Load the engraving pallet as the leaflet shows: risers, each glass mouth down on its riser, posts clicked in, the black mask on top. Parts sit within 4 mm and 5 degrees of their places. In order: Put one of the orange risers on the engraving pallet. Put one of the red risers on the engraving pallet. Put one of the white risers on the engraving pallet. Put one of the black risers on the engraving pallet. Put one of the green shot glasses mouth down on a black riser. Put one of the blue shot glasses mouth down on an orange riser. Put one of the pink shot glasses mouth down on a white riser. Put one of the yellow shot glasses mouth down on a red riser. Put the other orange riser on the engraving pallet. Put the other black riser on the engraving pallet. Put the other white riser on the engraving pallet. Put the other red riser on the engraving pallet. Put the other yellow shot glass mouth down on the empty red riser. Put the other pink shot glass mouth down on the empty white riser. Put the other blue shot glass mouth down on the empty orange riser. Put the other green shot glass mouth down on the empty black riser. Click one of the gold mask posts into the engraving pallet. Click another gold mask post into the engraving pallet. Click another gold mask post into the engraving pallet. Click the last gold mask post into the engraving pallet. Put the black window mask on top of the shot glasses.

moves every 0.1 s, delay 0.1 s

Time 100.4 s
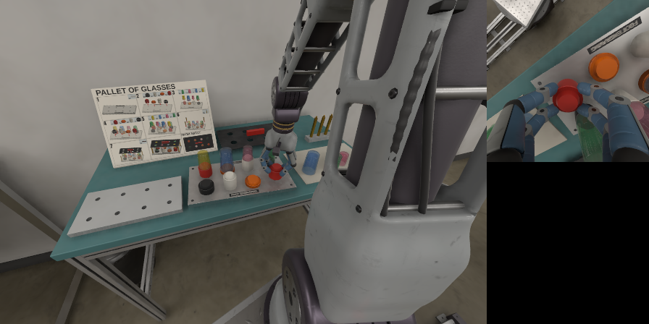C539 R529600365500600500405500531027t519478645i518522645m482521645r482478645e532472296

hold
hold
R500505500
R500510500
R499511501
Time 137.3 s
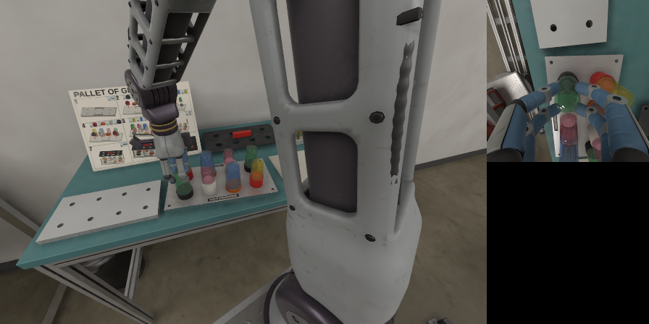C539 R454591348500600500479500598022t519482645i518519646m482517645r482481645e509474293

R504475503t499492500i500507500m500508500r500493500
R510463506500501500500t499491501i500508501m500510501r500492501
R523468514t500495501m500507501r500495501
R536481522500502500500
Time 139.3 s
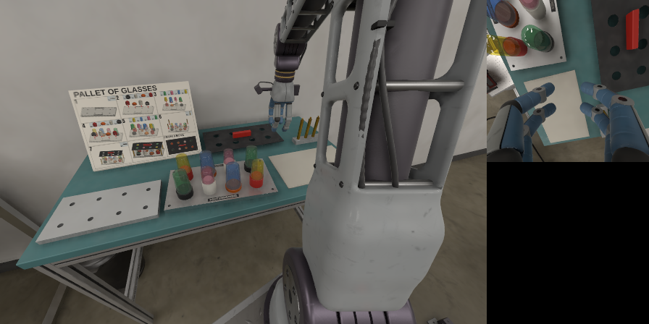C539 R534575399500600500494500600039t519473646i518528646m482527646r482472646e534477311

R546500529500503500500
R547499529501503499500
R547500529501502499500
R546500529500502499500
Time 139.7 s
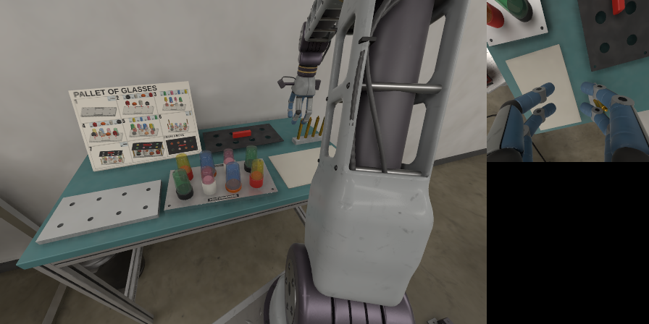C539 R555575411500600500497500600039t519473646i518528646m482527646r482472646e541483323

R546500529500503500500
R546499529501503500500
R546500529501502499500
R546500529500502499500
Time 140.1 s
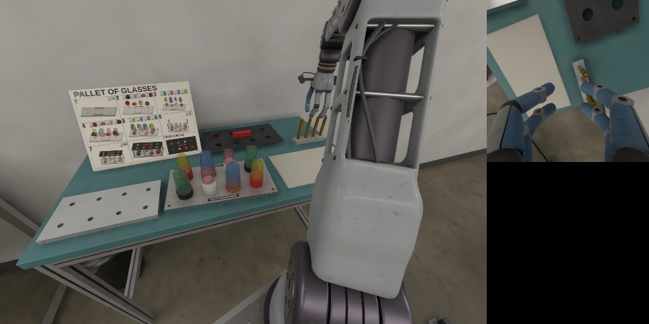C539 R575575424499600500501500600039t519473646i518528646m482527646r482472646e551493335

R546501529500502500500
R544503528501503500500
R532510520
R517515511
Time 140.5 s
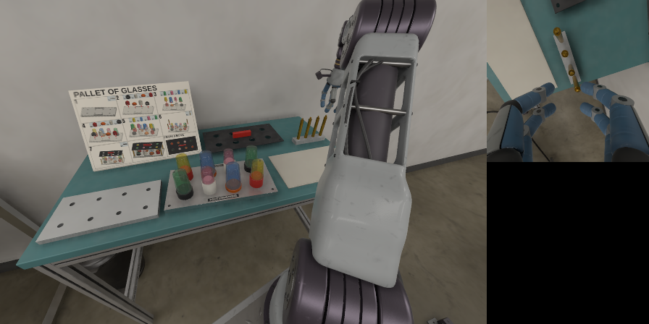C539 R595575437499600500505500600039t519473646i518528646m482527646r482472646e562510348

R507512505
R502508502
hold
R499501500
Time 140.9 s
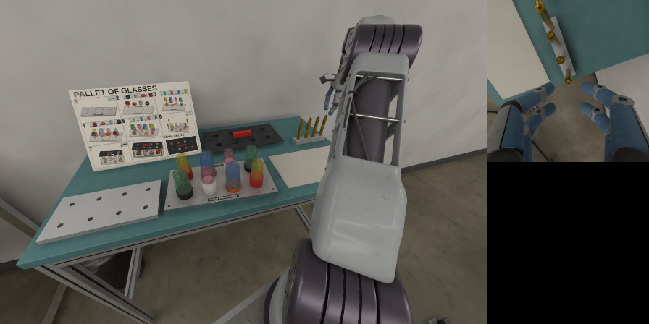C539 R600580440500600500505500600039t519473646i518528646m482527646r482472646e566516352

hold
hold
hold
R499507501t500503500i500497500m500497500r500503500
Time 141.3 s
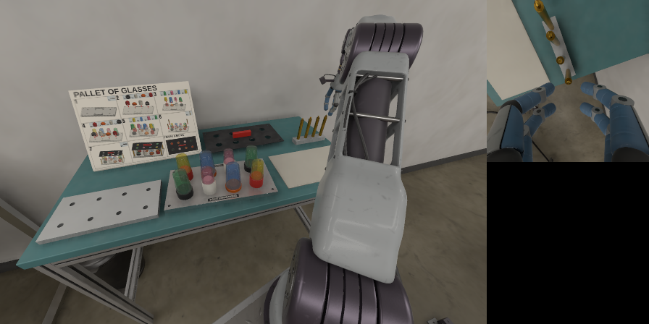C539 R600580440500600500505500600039t519473646i518528646m482527646r482472646e565515351

R498514502t500506500i500493500m500494500r500507500
R499518501t500509500i500494500m500491500r500510500
R500517500t500504500i500495500m500496500r500504500
R500513500t500504500i500495500m500496500r500505500
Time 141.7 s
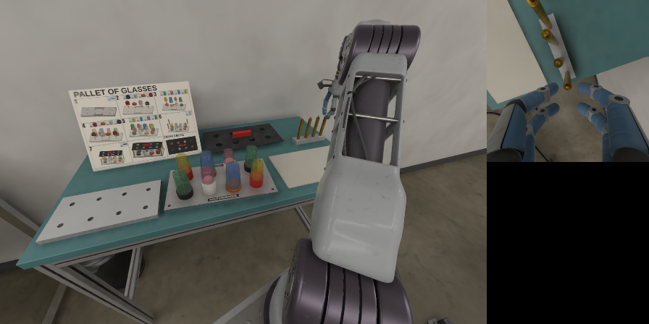C539 R599586440500600500505500600026t519480646i518522646m482521646r482479646e565516352

R500508500t500503499i500494498m500495498r500505498
R500504500t500514495i500480492m500480492r500521492
Rt500500501i500499501m500499501r500500501
Rt500504499i500493498m500494499r500506498
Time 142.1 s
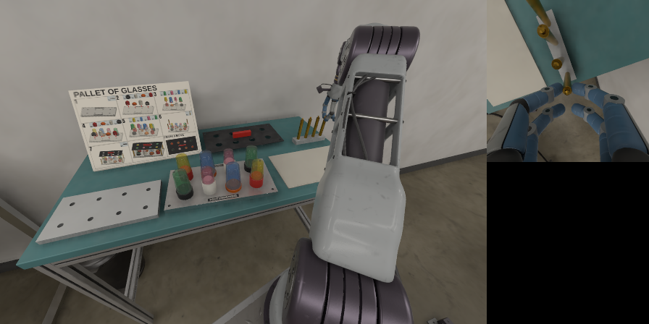C539 R599590440500600500505500600010t519487645i518512644m482509642r482492642e565517352

Rt500496502i500506503m500509504r500491504
Rt500497501i500504502m500503502r500497502
Rt500498501m500500502r500500502
Ri500501500r500503501
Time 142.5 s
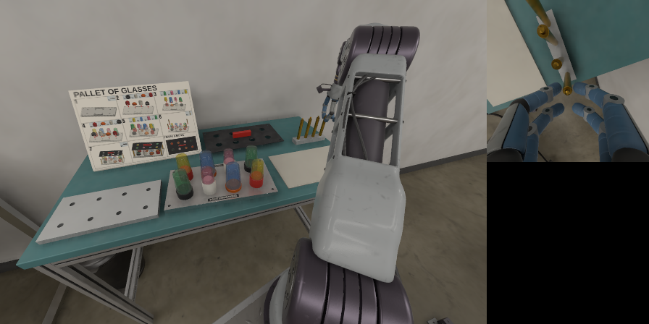C539 R599589440500600500505500600018t519483646i518517647m482515646r482486646e565517352

Rm500496500r500504500
Rm500495500r500505500
Rr500505500
Rm500495500r500505500
